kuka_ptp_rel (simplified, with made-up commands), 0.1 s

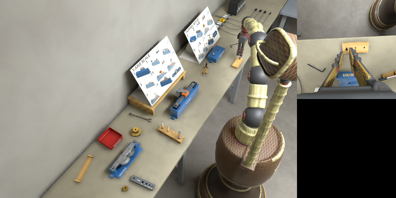R joints 68 43 15 56 0 66 -64, 311 -713 85, 0 -1 -100, 8 100 -1, 20. Torso joints 163. Base. Camera 13 1050 1472, 38 -54 -75, -86 -51 -7

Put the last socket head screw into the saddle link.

PTP_REL {A1 0.07, A2 -0.25, A3 0.22, A4 0.31, A5 0.14, A6 -0.49, A7 -0.18}
